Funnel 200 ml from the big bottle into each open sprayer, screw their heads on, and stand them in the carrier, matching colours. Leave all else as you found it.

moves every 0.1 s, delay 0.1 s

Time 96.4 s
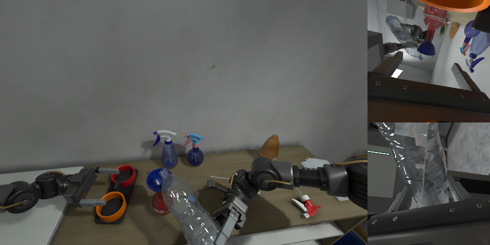C534 R519614288438506422472591529077e615576308 L442616334600502498502500600110e355570285

R508506495513504512500 L532475495500500508460
R509506497517507515500 L544467492499500512500
R506504503520511516500 L555462491499500517500e499468505
R503501509520514515500 L559465491499500520500e506467517
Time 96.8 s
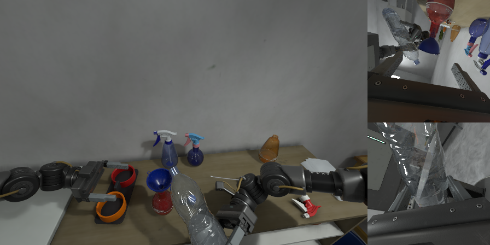C534 R521616287429511430461576552077e623576303 L457604332599516498502502600096e354560286

R500498513520517513500 L562469492499500522460
R500498515520517511500 L563474494498500525472
R500497515521517510500e527497474 L565481496498499528500
R500497516522518509500 L566489499499499532500
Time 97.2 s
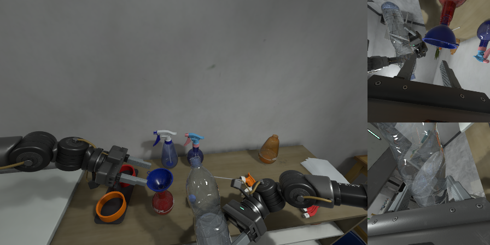C534 R521616292413516453466550580077e634576293 L482593329588547497501504600054e366545304

R501497515523518507500 L563503502499498535500e593432566
R502497515523517506500 L558516505499498537500e612431556
R502497515522516505500 L549532509499497537500e621444541
R501496514520515504500 L538545512499497537500
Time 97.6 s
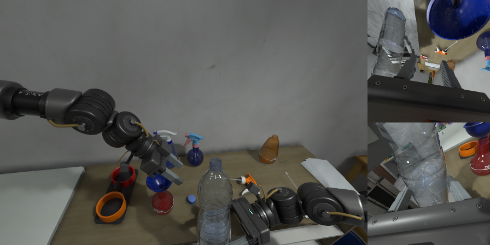C534 R521615299403520484487515598077e641577284 L507600331550586499495505600054e407521326

R500497511515512502500 L525558516500497535500
R500497508511508501500 L515566518500498532500
R500499504505504501500 L505570518500498526500
L498566517500498521500e565530502
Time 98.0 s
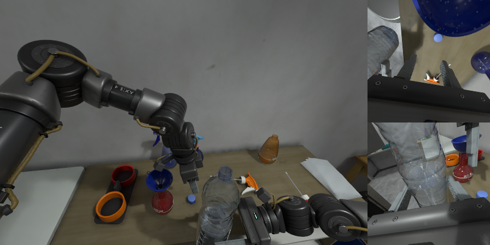C534 R521614301402521497497501600077e644578279 L512622337515599500491502600054e448523332

L494553513500499514500
L494537509500500509500
L495519504500500504500
L497508501
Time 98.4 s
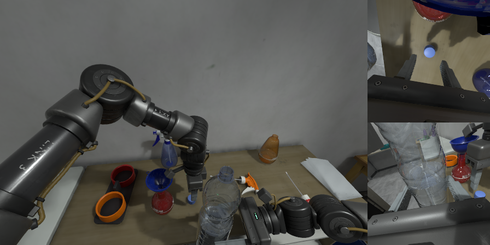C534 R522614301402520497497501600077e644578279 L510637340500600500490500599054e461532332

hold
hold
hold
L500502501
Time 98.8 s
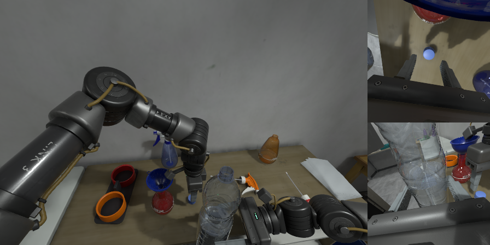C534 R522614301402520497497501600077e644578279 L510637340500600500490500599054e461532332

hold
R499500500
hold
R499500500
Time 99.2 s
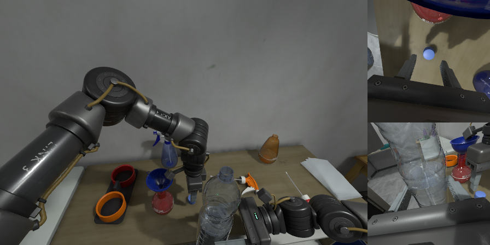C534 R521614301402520497497501600077e644578279 L510637340500600500490500599054e461532332

hold
hold
L500507501
L500513501
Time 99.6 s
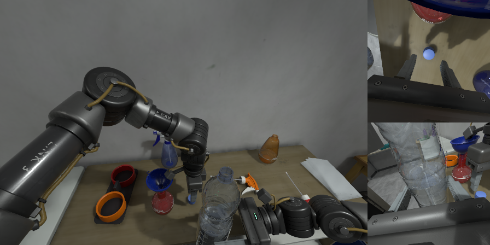C534 R521614301402520497497501600077e644578279 L510638341500600500490500599054e461533332

L500522501
L500527502
L500527501
L501522501
